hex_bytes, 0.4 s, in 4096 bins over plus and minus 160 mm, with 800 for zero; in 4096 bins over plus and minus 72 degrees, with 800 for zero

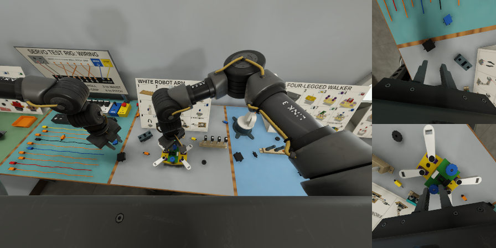R -59 561 259, 0 100 0, -69 0 -72, 24. L -325 526 256, 1 100 0, 48 0 88, 32. Base. Head 0 55. Camera 1471, 0 82 57, 100 0 0

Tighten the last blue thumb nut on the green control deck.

8047F58028008028C1FF1800800800800800800B4A800800800800800
